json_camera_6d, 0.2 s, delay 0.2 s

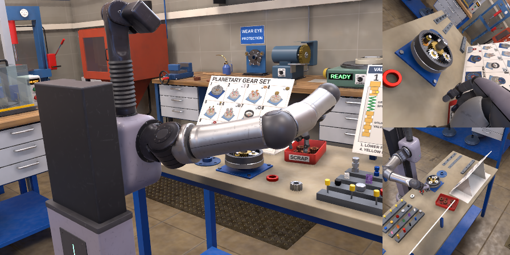R 338 64 1207, 7 97 25, -57 -16 81, 29, tips 13 11 104, 13 68 106, 5 36 62, -8 34 56. Base. Camera 1268, -6 -97 -24
{"arm": {"position": [0.338, 0.064, 1.207], "rotation": [-0.819, 0.200, -0.538, -0.569, -0.164, 0.806], "gripper": 0.029, "thumb": [0.013, 0.011, 0.104], "index": [0.013, 0.068, 0.106], "middle": [0.005, 0.036, 0.062], "ring": [-0.008, 0.034, 0.056]}, "base": [0.000, 0.000, 0.000]}

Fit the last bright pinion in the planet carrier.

{"arm": {"position": [0.308, 0.104, 1.114], "rotation": [-0.800, 0.196, -0.566, -0.596, -0.161, 0.787], "gripper": 0.029, "thumb": [0.013, 0.011, 0.104], "index": [0.013, 0.068, 0.106], "middle": [0.005, 0.036, 0.061], "ring": [-0.008, 0.034, 0.056]}, "base": [0.000, 0.000, 0.000]}
